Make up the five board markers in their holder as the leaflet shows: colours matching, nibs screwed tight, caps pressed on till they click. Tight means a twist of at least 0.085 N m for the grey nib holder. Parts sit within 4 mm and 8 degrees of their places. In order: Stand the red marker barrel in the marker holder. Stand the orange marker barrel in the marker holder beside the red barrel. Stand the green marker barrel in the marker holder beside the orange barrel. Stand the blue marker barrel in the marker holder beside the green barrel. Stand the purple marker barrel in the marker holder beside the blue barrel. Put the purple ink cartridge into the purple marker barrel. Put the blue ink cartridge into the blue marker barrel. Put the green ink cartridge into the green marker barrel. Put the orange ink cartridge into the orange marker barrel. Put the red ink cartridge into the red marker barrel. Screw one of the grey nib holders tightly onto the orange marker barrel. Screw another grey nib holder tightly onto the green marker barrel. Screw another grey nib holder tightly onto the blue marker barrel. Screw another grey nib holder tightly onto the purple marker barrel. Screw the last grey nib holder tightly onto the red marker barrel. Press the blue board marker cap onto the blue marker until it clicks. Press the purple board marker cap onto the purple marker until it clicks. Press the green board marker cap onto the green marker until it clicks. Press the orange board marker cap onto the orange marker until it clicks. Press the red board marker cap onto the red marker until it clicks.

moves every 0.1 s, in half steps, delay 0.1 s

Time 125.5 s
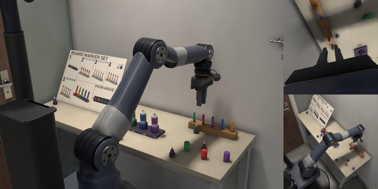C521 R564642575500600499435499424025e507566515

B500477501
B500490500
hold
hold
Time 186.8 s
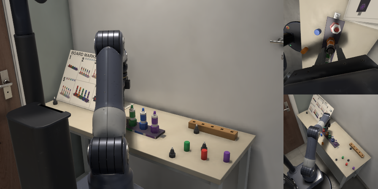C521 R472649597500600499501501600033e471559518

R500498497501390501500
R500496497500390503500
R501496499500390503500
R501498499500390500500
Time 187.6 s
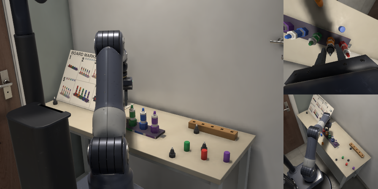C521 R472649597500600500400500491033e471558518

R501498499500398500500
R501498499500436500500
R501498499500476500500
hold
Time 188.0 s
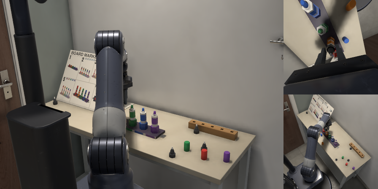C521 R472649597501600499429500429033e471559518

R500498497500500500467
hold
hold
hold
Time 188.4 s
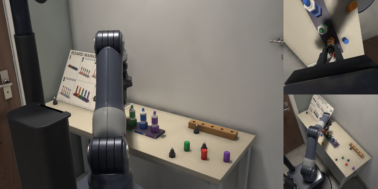C521 R472649597501600499431500428025e471559518

R501498499501508501500
R501498499500548500500
R500498497500588500500
R500500497501606499500
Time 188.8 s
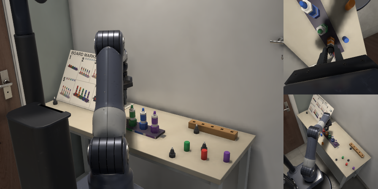C521 R472649597500600499421500439024e471559518

R500500497501610499500
R500500497500610500500
R501500499500612500500
R501500499500610500500
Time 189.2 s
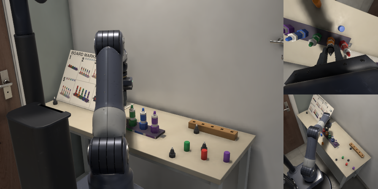C521 R472649597501600500401501517024e471558518

R500500497500610500500
R500500497501610499500
R500500497501612499500
R500500497500612500500
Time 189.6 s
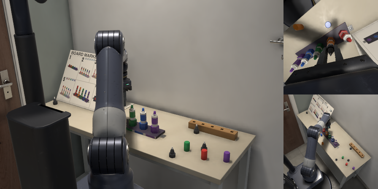C521 R472649597500600500446500584024e471558518

R500500497500610500500
R500500497500610500500
R500500497500610500500
R500500497500610500500
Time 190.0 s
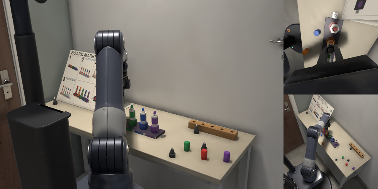C521 R472649597500600500527500596024e471558518

R500500497500612500500
R500500497500612500500
R500500497500604500510
R500500497500564500500
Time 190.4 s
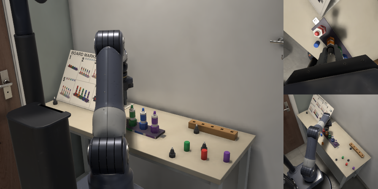C521 R472649597501600500589499545024e471558518

R501500499499522501500
hold
hold
hold
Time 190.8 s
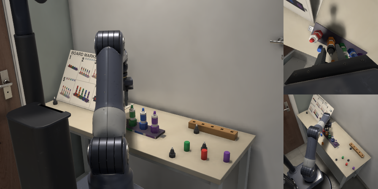C521 R472649597500600499599500517034e471559518

R500498497500454500500
R500498497500408500500
R501498499501392501500
R501498499501390501500
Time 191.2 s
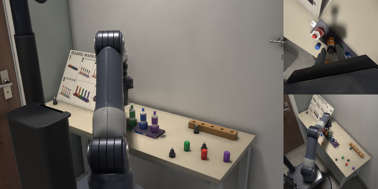C521 R472649597500600499587500548034e471559518

R501498499501390501500
R500498497500390500500
R501498496499390501500
R500496497499390501500
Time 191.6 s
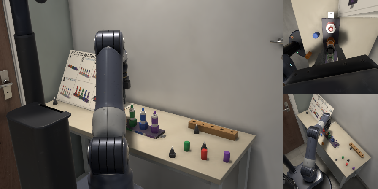C521 R472649597501600500523500597034e471559518

R501498499501390501500
R501498499501390501500
R503498497499390501500
R500498497499392501500
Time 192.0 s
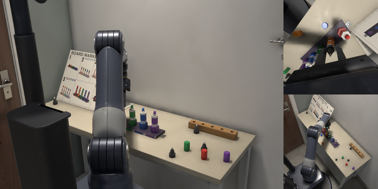C521 R472649597500600500444500583034e471558518

R500498497501392501500
R500498497501392501500
R501498499500392500500
R501498499499392501500
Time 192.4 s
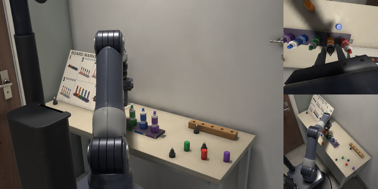C521 R472649597500600500401500515034e471558518

R500498497499390501500
R500498497501390501500
R500498497501390501500
R503498497500390500500
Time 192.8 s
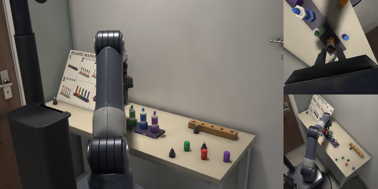C521 R472649597500600500422500438034e471559518

R501498499500392500500
R501498499501398501500
R500498497501436501500
R501498496500478500500
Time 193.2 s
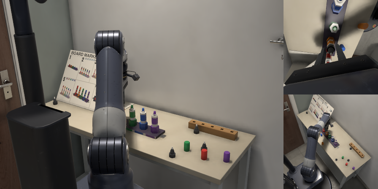C521 R472649597500600500491500400034e471558518

hold
R501498499500500500466
hold
hold
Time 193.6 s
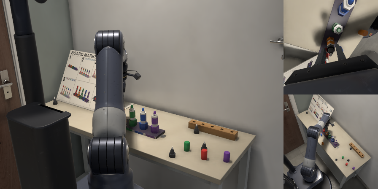C521 R472649597500600500501500400032e471558518

hold
R500498497500508500500
R500498497500546500500
R501498499500588500500
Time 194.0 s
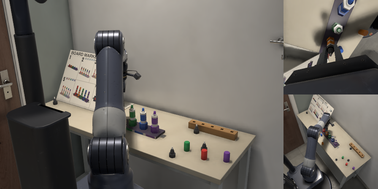C521 R472649597500600500499500400024e471558518

R501500499500606500500
R500500497500608500500
R500500497501608499500
R500500497499608499500
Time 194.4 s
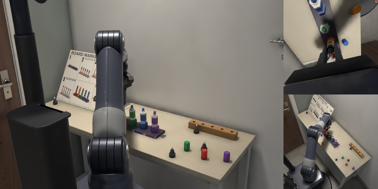C521 R472649597500600500432500426024e471558518

R501500499500610500500
R501500499500610500500
R500500497500608500500
R500500497500608500500
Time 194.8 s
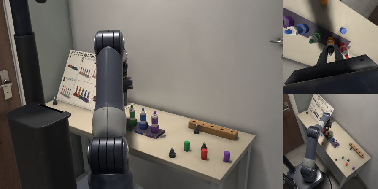C521 R472649597500600500400500500024e471559518

R500500497500606500500
R500500497500610500500
R500500497500610500500
R500500497499608499500
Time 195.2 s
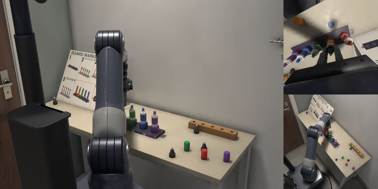C521 R472649597500600500432500573024e471558518

R500500497499608499500
R500500497500608500500
R500500497500610500500
R500500497500604500500
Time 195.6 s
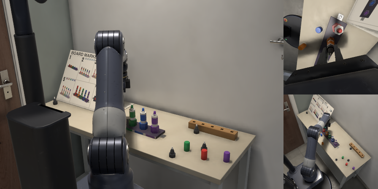C521 R472649597500600500506500600024e471559518

R501500499500566500500
hold
hold
hold
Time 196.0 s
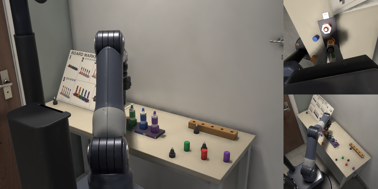C521 R472649597500600500552500585024e471559518

R501500499500532500500
R501500499499558499500
R501498499499544499500
R500498497501516499500
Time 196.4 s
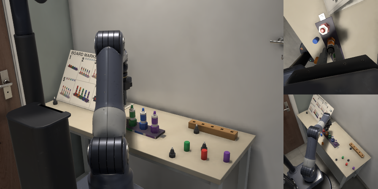C521 R472649597500600499569501572025e471559519

hold
hold
R501498499500532500500
R501498499500558500500
